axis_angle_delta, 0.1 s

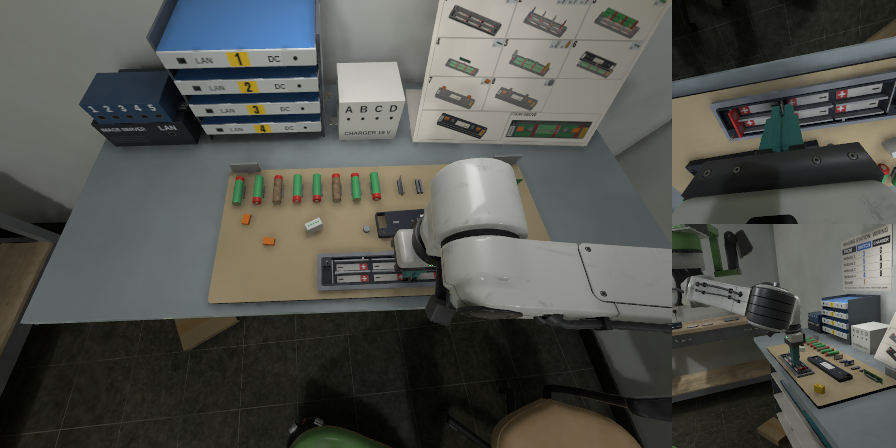R 652 124 35, 0 0 -100, -35 94 0, 5. Base. Head 18 65. Camera 500 214 471, 40 13 -91, 31 -95 0

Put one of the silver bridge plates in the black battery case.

position: 0.0 0.0 0.0; gripper: 1.5
base: 0.0 0.0 0.0
